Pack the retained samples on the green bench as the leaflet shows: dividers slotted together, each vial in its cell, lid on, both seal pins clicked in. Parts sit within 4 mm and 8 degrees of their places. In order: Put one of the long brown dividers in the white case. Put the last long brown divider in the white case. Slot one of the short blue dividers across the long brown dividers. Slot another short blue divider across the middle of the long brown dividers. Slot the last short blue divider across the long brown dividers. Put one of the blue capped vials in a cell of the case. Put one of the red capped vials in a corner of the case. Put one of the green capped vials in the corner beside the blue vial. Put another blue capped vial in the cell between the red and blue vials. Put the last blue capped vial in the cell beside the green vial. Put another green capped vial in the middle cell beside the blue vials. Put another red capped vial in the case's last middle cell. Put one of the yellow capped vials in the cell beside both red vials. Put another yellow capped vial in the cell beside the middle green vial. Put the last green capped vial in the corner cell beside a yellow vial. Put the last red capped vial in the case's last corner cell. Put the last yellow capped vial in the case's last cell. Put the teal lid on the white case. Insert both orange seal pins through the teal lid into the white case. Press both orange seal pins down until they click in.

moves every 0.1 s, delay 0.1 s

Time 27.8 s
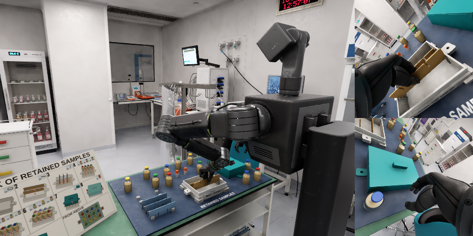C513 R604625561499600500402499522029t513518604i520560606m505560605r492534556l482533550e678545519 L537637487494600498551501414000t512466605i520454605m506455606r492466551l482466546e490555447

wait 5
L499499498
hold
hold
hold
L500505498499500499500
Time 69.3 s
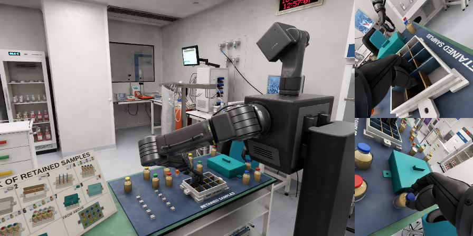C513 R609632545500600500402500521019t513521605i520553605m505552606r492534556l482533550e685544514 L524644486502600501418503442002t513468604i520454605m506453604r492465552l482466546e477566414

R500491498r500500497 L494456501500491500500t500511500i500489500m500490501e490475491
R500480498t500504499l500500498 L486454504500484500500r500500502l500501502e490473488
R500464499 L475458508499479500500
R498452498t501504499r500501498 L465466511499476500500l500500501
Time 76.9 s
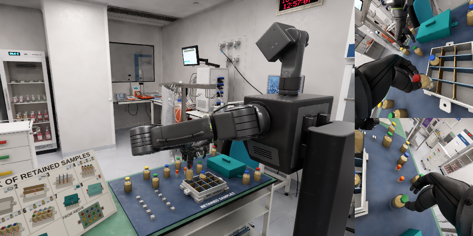C513 R533625538500600500402500522029t512519605i520560605m505560605r492534556l482533550e624551530 L514618492500600500479500402018t512477604i520446605m505447605r491467552l482467547e472554407

hold
R501499498
hold
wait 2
R501507498 L501503499
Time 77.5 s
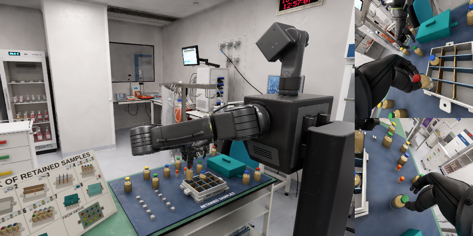C513 R533625538500600500402500522029t512519605i520560605m505560605r492534556l482533550e624551530 L514618493500600500478500402018t512477604i520446605m505447605r491467552l482467547e472554407

R501513498 L501507498
R501517498 L501511498
R501516499 L501513499
R501513499 L501513499
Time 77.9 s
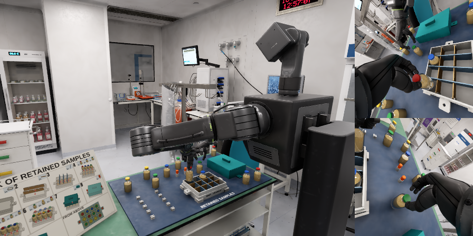C513 R533628538500600500402500522029t512519605i520560605m505560605r492534556l482533550e624553530 L514620492500600500478500402018t512477604i520446605m505447605r491467552l482467547e472555407

R501509499 L502513499t499496499i500503499r500499499
L502509499
hold
hold
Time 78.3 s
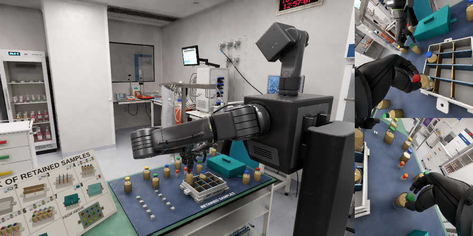C513 R533632538500600500402500522029t512519605i520560605m505560605r492534556l482533550e623555529 L514624492500600500478500402018t512477604i520446605m505447605r491466552l482467547e473558408

hold
hold
R501501499t500504500i500498500m500497500 L501508500
R501502499t500506500i500496500m500495500 L501517500
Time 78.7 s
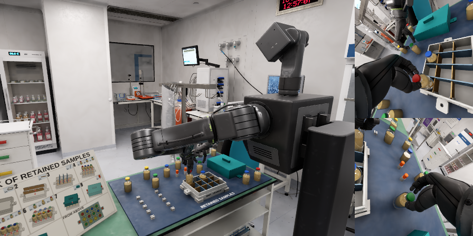C513 R533632538500600500402500522029t512519605i520560605m505560605r492534556l482533550e623555529 L514624492500600500478500402018t512477604i520447605m505447605r491466552l482467547e473558408

Ri500496500m500495500 L501521500
Rt500505500i500496500m500495500 L501520500t501497500i500501500m500502500
R501500499t500501500i500496500m500495500 L501514500t500499500m500501500
Ri500496500m500499500 L501509499t500501500i500499500m500499500
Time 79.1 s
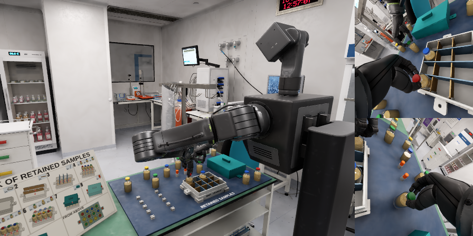C513 R533633538500600500402500522020t513523605i520556605m505555605r492534556l482533550e623555529 L514630492500600500478500402018t512477604i520447605m505447605r491466552l482467547e474561408

Ri500495500m500501499 Lt500501500i500499500
R502499499i500497500 L500500499t500502500i500498500m500498500
R502491499t500506498i499499499m500496499r500500499 L500491500t500503500i500497500m500497500
R502481498t501507498r500500498l500500499 L497482503t500504500i500496500m500496500
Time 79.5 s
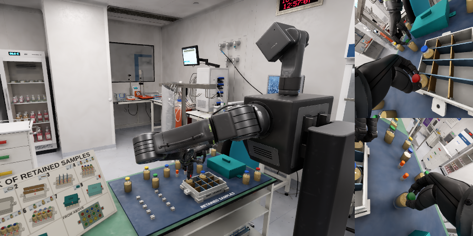C513 R533633538500600500402500522019t512522605i520552606m505555605r492534556l482533550e623555529 L514632492500600500478500402021t512478605i520445605m505445606r491466552l482467547e474562409

R503465495m500496500l500500498e507479506 L488474512e495482507
R505453489t501505499r500500498e511472507 L477472523t500501500m500497500r500500501l500500501e495478514
R509449478t500505499i500498500r500500498l500500498 L466476534t501500500i500498500r500500502e497478523
R514453467 L458483541l500501502
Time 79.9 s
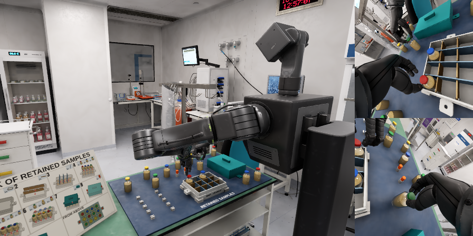C513 R533625537500600500402500522018t513524604i520554605m505554606r492534554l482533548e625551530 L511626496500600500479500402028t512482605i520441605m505441606r491466552l482467547e473558410

R519466454 L453490546r500500502l500500501
R522480446 L451494548r500500502l500500501
R523493443 L451498548l501500501
R522503446 L453501546
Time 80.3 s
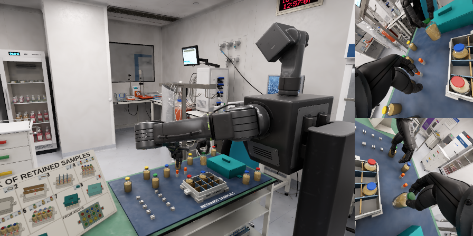C513 R537613525500600501402500522018t513524605i520553605m505554606r492534552l482533547e631545532 L498622509500600499478499402029t512482605i520440605m505440606r491466554l482467549e474553419

R517512460e502514498 L460506539r500500501
R510517474e499513498 L470510530l500500501
R505515487 L482509518
hold
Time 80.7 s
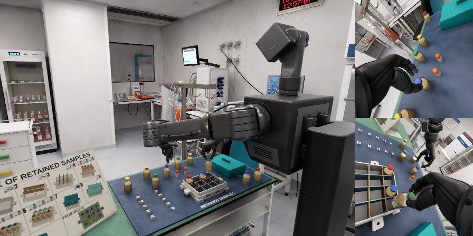C513 R542615512500600500402500522018t513524605i520553605m505554606r492534552l482533547e633549531 L485623523501600499478499402029t512482605i520440605m505440606r492466555l482467550e479556430

L497503502501500501500
hold
hold
hold
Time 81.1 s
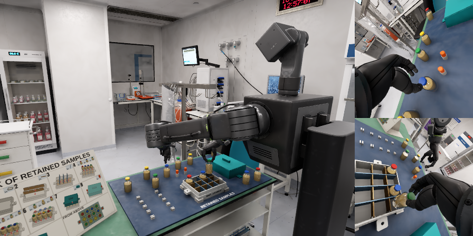C513 R542618510500600500402500522018t513524604i520553605m505554606r492534552l482533547e633551531 L483625526500600500478500402029t512482605i520440605m505440606r492466556l482467550e480558433

hold
R501499499
R500501500
R499504501
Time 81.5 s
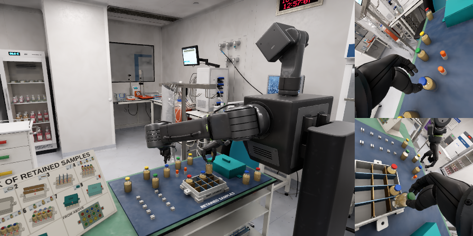C513 R542618510500600500402500522018t513524605i520553605m505554606r492534552l482533547e633551531 L483625526500600500478500402029t512482605i520440605m505440606r492466556l482467550e480558433

R498509502
R499512502
R500514500
R501514499
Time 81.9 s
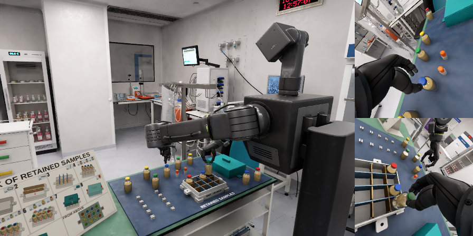C513 R542620511500600500402500522018t513524605i520553605m505554606r492534552l482533547e632552531 L483625526500600500478500402029t512482605i520440605m505440606r492466556l482467550e480558433

R501511499
hold
hold
R501500499
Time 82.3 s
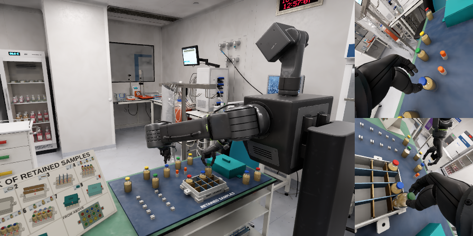C513 R542624511500600500402500522018t513524604i520553605m505554606r492534552l482533547e632555530 L483625526500600500478500402029t512482605i520440605m505440606r492466556l482467550e480558433

hold
hold
R502508497 L501505499
R503517496 L501512499
R503521496 L501518499
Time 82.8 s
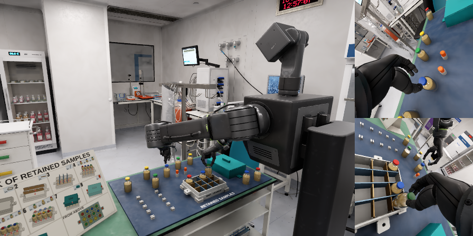C513 R542625511500600500402500522018t513524604i520553605m505554606r492534552l482533547e632555530 L483626526500600500478500402029t512482605i520440605m505440606r492466556l482467550e480558433

R503520497t499503500m500497499 L501519499t500496500i500502500m500504500
R502514498t500501500i500499500m500499500 L501515499t500494500i500505500m500506500
R502509498t500499500i500501500m500501500 L501510499
Ri500502500m500502500 L501505499t500495500i500505500m500506500
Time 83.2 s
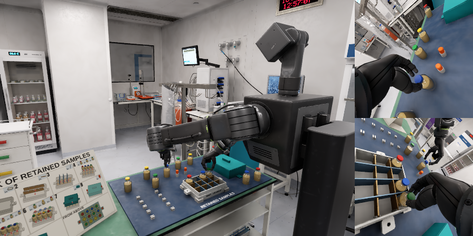C513 R542631510500600500402500522018t512523605i520553605m505554606r492534552l482533547e632559529 L483631526500600500478500402024t512479605i520442605m505443606r492466556l482467550e482561434

R501500499t500498500i500503500m500503500 Lt500500499i500505500m500506500
R502491499500498500500t500498500i500503500m500503500 Li500505500m500501499
R505481499500495500500t500496500i500505500m500505500r500500501e503483505 Lt500495499i499501500m500502499
R519475499500489500500r500500502l500500501e515472508 Lt501493499r500500498l500500498
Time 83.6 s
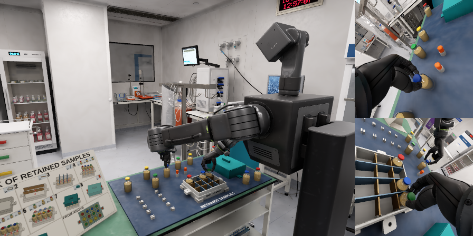C513 R542631510500600500402500521023t513521605i520556605m505557606r492534552l482533547e632560529 L483633526500600500478500402018t512478604i520447606m505448606r492466556l482467550e483562434

R534473499500484500500t500498500 L501498498m500502499
R549479500500479500500m500500499r500500502 L502489498i500501499r500500497
R558484500499476500500l500500501 L504477497l501499498e493486497
R564491499499474500500r500500501l500500501 L511461494e487475490
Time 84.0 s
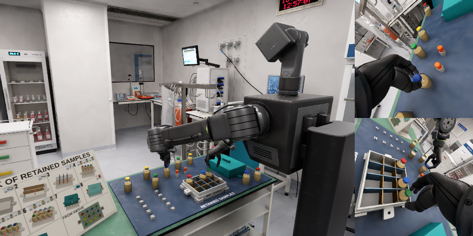C513 R550624510500600501400500507029t513518605i520560605m505561606r492534554l482533548e639551531 L482632526500600500478500402018t513476604i520445606m505447606r492466554l482467548e482562434

R566494499499474500500l500500501e546463497 L519449488e483467483
R566497498500474500500l500500501e547470493 L532450480t499496499r500500499
R566499498500474500500e550482488 L543456472
R565502498500474500500e555498482 L553469466
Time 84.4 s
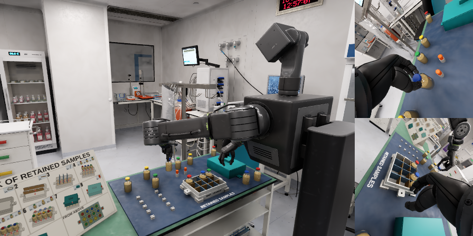C513 R570622509500600500402500480029t513518605i520560605m505560605r492534555l482533549e655540530 L487620523499600500479500402018t513476604i520445605m505447606r492466552l482466547e477553429

R562505498499475500500e556512477 L559481463
R553508497499478500500e547516478 L562491462
R541510498499482500500e533516482 L563496462
R526508498499488500500 L562502462
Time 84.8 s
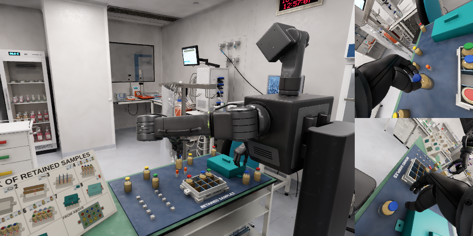C513 R588623508499600500411500455029t513518605i520560605m505560605r492534555l482533549e672541523 L503612512499600501479500402018t512476604i520445605m505447606r492466552l482466547e473548421

L557507464
R505502499500497499500 L544513472
L528517482
L515514490
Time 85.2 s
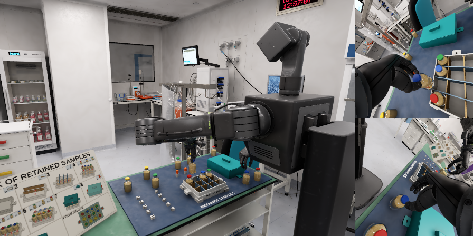C513 R595625508499600499416499446029t513518605i520560605m505560605r492534555l482533549e677544520 L520614501499600500478500402018t512476604i520445605m505447606r492466552l482466547e473551418

hold
L503503498
hold
hold
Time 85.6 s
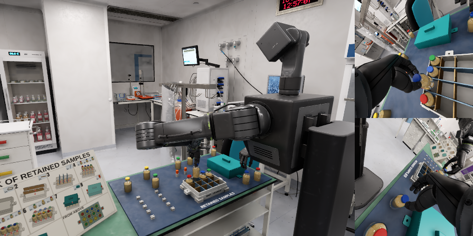C513 R595625508500600500416500446029t513518605i520560605m505560605r492534555l482533549e677544520 L524618499500600500478500402018t512476604i520445605m505447606r492466552l482466547e474554418

hold
hold
hold
L499500498
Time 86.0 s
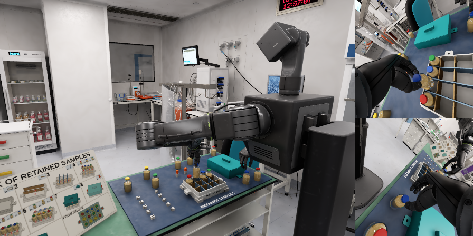C513 R595625508500600500416500446029t513518605i520560605m505560605r492534555l482533549e677544520 L524618499500600500478500402018t512476604i520445605m505447606r492466552l482466547e474554418

hold
Lt501496499
hold
hold
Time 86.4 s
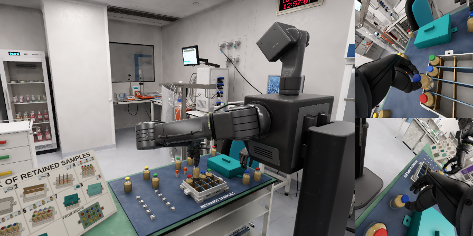C513 R595625508500600500416500446029t513518605i520560605m505560605r492534555l482533549e677544520 L523618498500600500478500402018t512476604i520445605m505447606r492466552l482466547e474554418

R499506499 L500502499
R499513499 L501505498
R499516498 L501510498
R500516498 L501513498
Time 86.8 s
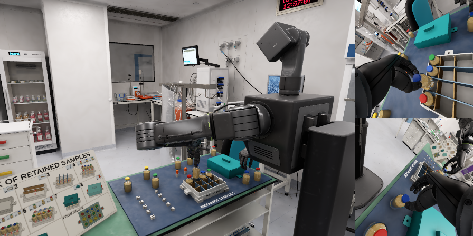C513 R595627508500600500416500446029t513518605i520560605m505560605r492534555l482533549e676544520 L523619498500600500478500402018t513476604i520445605m505447605r492466552l482466547e474554418

R500512498 L500513499
R500509499 L500512499
L500509499
hold
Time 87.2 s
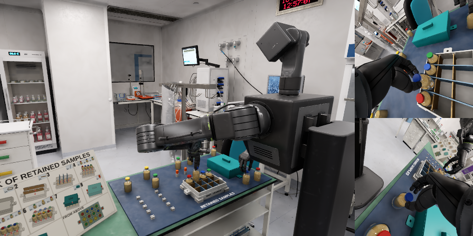C513 R594631508500600500416500446029t513518605i520560605m505560605r492534555l482533549e674546521 L523623498500600500478500402018t513477604i520445605m505447605r492466552l482466547e474557418

hold
hold
hold
R501501498t500504500i500497500m500498500 L500508499
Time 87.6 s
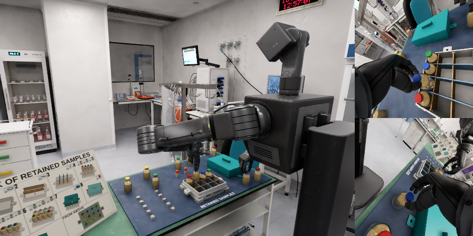C513 R594632508500600500416500446029t513518605i520560605m505560605r492534555l482533549e674546521 L523624498500600500478500402018t513477604i520445605m505447605r492466552l482466547e475558418

R501503498t500506500i500494500m500496500 L500517499
Rt500506500 L501521499
R500501499t500506500i500494500m500496501 L501520499t500497500
Rt500501500i500494500m500496501 L501514499t500499500i500501500m500501500
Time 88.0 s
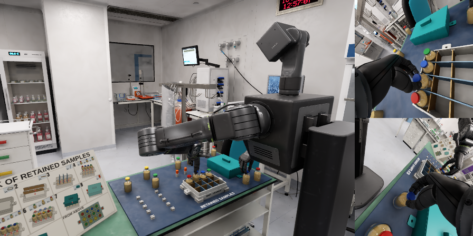C513 R595633508500600500416500446020t513523605i520555606m505556605r492534555l482533549e674547521 L523629498500600500478500402018t513477604i520445605m505447605r492466552l482466547e475560418

Ri500499499m500495500 L500509499t500501500i500499500m500499500
Rm500494499 Lt500501500i500498500m500498500
R500498499500501500500t500504499i499497499m500498499 L500500499t500502500i500497500m500498500
R499490499500504500500t501508498i499495500r500500499 L499491500500498500500t500503500i500497500m500497500
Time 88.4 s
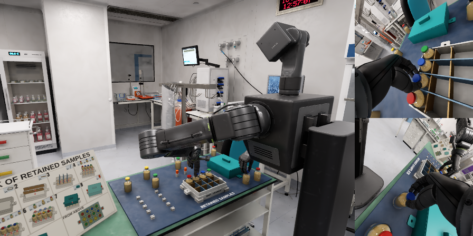C513 R594633508500600500416500446019t512522605i520554605m505553606r492534555l482533549e674547521 L523632498500600500478500402021t513478605i520444605m505445606r492466552l482466547e476562419

R498478498500507500500r500501498l501500499 L497481504500496500500t500503500i500497500m500496500
R491462497500513500500m500498499r500500498l501500498 L491475518500492500500m500495500r500500501l500500501
R482452495500519500500t500506499m500497499r500500498 L484473533500489500500r500500502e502487523
R467451492500523500500e492484506 L477478547500486500500t500501500i500499500m500498500l500501502e506489533
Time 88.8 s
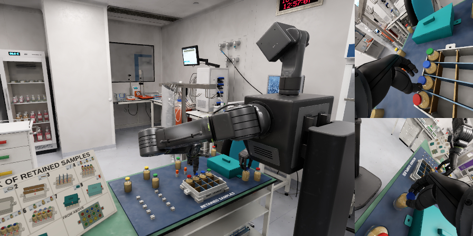C513 R593626507500600500412500453017t513523605i520553606m505554606r492534553l482533548e676545520 L522627501500600500483500401027t512481605i520441605m505441606r492466552l482466547e476560419

R455458491500525500500 L471484556501484500500r500500502l500501502e511492540
R444470488500526500500 L469490561501483500500r500500502
R437480487500527500500 L467494564501483500500l500500501
R434489485500527501500 L468497564501483501500
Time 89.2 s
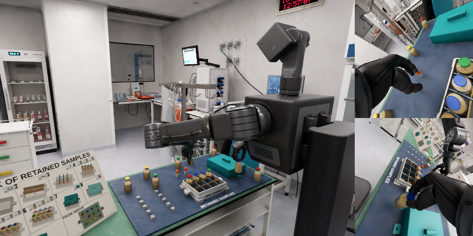C513 R580614506501600500403501477018t512523605i520553606m506553606r492534552l482533548e671541523 L514622519501600500499500400029t512481605i520440605m505439606r492466555l482467549e479558429

R432495484500527502500 L468498563501482501500
R432500484500527502500 L469500563501482501500
R436505485500526502500 L470503560501483501500e543503554
R450512488500521502500 L474507551501485501500
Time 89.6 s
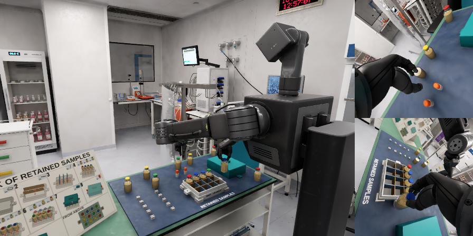C513 R559612503501600500400501505018t512523605i520553606m506553606r492534552l482533547e652547530 L505622539501600499518499402029t512481605i520440605m505439606r492466555l482467550e488559444

R467517492500515502500 L480509538501488501500
R484516495 L488507523
hold
Rt502506498m500498499r500501499l500500499 L499501503
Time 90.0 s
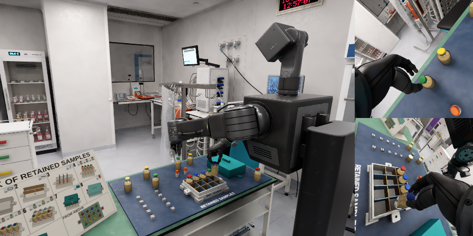C513 R548617501500600500402500521018t512523605i520553606m506553606r492534552l482533547e637555530 L499625552501600499529499404029t512481605i520440605m505439606r492466555l482467550e500560456

L500500499501499501500
hold
L500500498
hold
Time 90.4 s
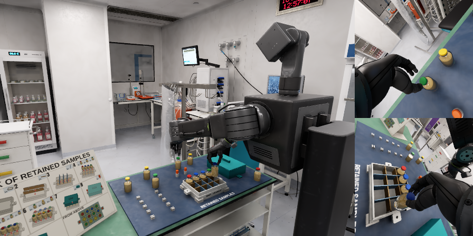C513 R548618501500600500402500521018t513523604i520553606m506553605r492535552l482533547e637557530 L499625552500600500530500405029t512481605i520440605m505439606r492466555l482467550e502560457

R500500498
R498502497
R496506495
R496510496
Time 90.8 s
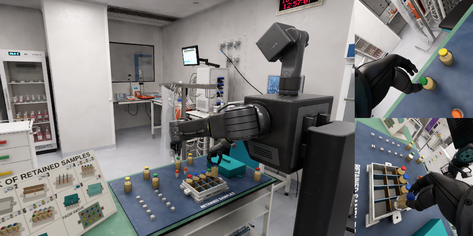C513 R548618501500600500402500521018t513523604i520553606m506553605r492535552l482533547e637557530 L499625552500600500530500405029t512481605i520440605m505439606r492466555l482467550e502560457

R498513496
R500514498
R501513499
hold
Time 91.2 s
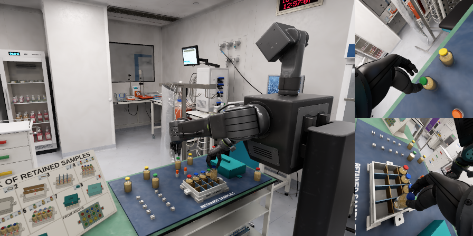C513 R547622500500600500402500521018t513523604i520553606m506553605r492535552l482533547e635559529 L499625552500600500530500405029t512481605i520440605m505439606r492466555l482467550e502560457

R501504499
hold
hold
hold
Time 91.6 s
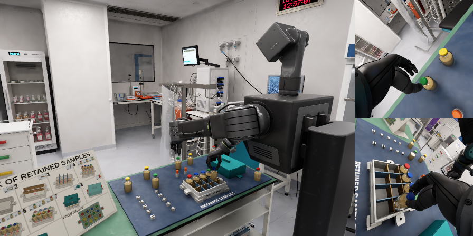C513 R547624500500600500402500521018t513523604i520553606m506553605r492535552l482533547e635561528 L499625552500600500530500405029t512481605i520440605m505439606r492466555l482467550e502560457

R502509500e499501500 L501506498
R504517501 L501513499
R504522501 L501519499
R503520501t500505500i500497499 L501519499t500496500i500502500m500504500
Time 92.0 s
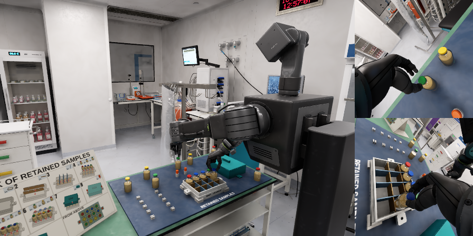C513 R547627501500600500402500521018t513523604i520553606m506553605r492535552l482533547e636561528 L499627552500600500530500405029t512481605i520440605m505439606r492466555l482467550e503561457

R502515500t500502500i500499500m500499500 L501515498t500494500i500505500m500506500
Rt500499500i500501500m500501500 L501510498
R501504499i500502500m500502500 L501505498t500495500i500505500m500506500
R500500499t500498500i500502500m500503500 Lt500495500i500505500m500506500
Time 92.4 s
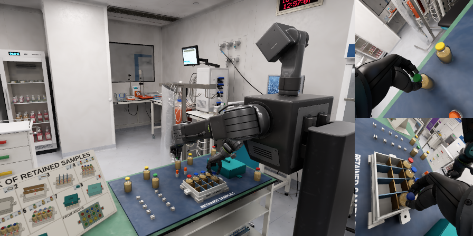C513 R548632501500600500402500521020t512521605i520553606m506554606r492535552l482533547e636564527 L499632553500600500530500405020t512477605i520444605m505445606r492466555l482467550e506564458

R501491502500502500500t500498500i500503500m500503500 Lt500500499i500505500m500506500
R501481507501504500500t500495500i499506500m500506500r500500501l500500501 Lt501495499i499501500m500502499
R503474522501509500500i499506500r500500502 Lr500500498l500500499
R505473538501513501500t500499500i500504499m500503500l500499502 L501498497l500500498
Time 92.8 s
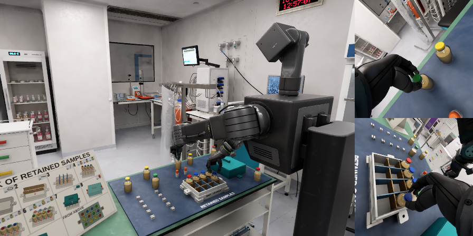C513 R548629502500600500403499524027t512518605i520558606m506558606r492534552l482533547e636563528 L499633553500600500530500405018t512478605i520447606m505448606r492466555l482467550e506564459

R508479554501517501500l500499502e520482505 L501488497500502500500r500500497
R509485563501519502500r500500502l500500501e521483504 L502476496500504500500t500495499i500501499l501499498
R510491569502520502500l500500501 L507460490500507500500
R510494570502521502500l500500501 L513449481500509500500
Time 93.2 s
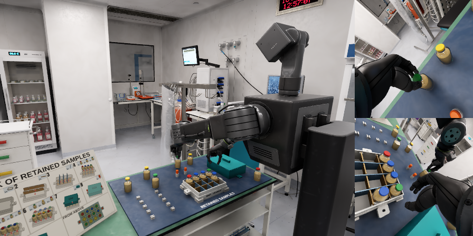C513 R551623518498600501408498540030t512518605i520560605m506560606r492534554l482533549e642558529 L500629552500600500528500404018t513476605i520445606m505446606r492466552l482467547e504563458

R510497571502521501500r500499501 L522447469500511500500e458472469
R510498571502521501500 L530453458500513500500e459474465
R510498571502521501500 L537465449499513499500
R511499572502521502500 L541477443499514499500
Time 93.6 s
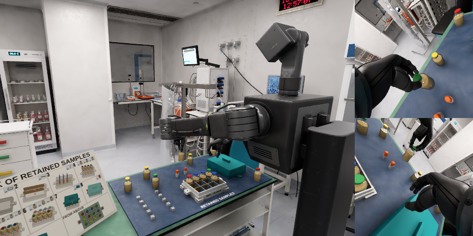C513 R555622540498600503419496559030t512518605i520560605m506560606r492534556l482532550e647556529 L505614544499600501517501401018t513476605i520445605m505446606r492466552l482466547e492555450

R511499572502521502500 L544487440499513499500
R511499572503521502500e492498501 L545494439499514499500
R511499572503521501500 L545498439499513499500
R510499572503520501500 L545499439499514499500e486500471
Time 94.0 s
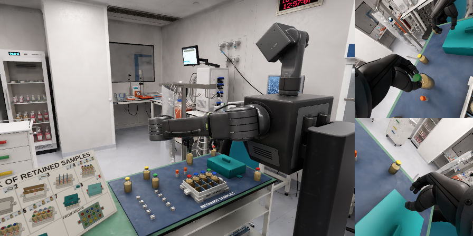C513 R559622563497600505434494575030t512518605i520560605m506560606r492533556l482532550e647555529 L518610526499600501503501400018t513476605i520445605m505446606r492466552l482466547e482553438

R510500571502520502500 L545500438499513499500e488500473
R510500571502520502500 L545500439499513499500
R509502570503521502500 L543504442499513499500
R509504566503520501500 L539510448499512499500
